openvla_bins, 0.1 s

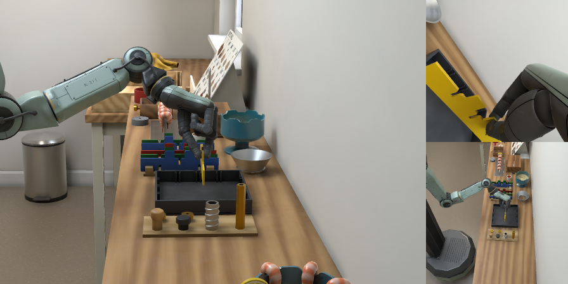R -23 22 1652, 14 96 -24, 99 -16 -5, 0, tips 20 45 148, 22 63 150, 8 54 76, -14 52 67. Camera 591, 2 -96 -27

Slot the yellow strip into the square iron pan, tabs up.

128 133 128 129 127 128 0 128 128 128 128 128 128 128 128 128 128 128 128
